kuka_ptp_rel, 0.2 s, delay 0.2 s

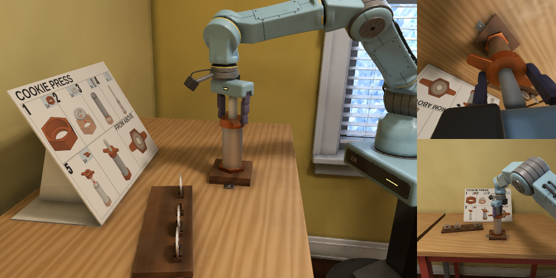R joints -31 50 -50 68 9 92 106, 674 82 1020, 0 0 -100, -52 85 0, 61. Torso joints 502. Base. Camera 918 922 1256, -23 -92 -33, -97 24 0

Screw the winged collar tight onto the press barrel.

PTP_REL {A1 -0.90, A2 0.17, A3 -1.63, A4 0.92, A5 1.10, A6 0.14, A7 4.43}
GRIP(51.4)
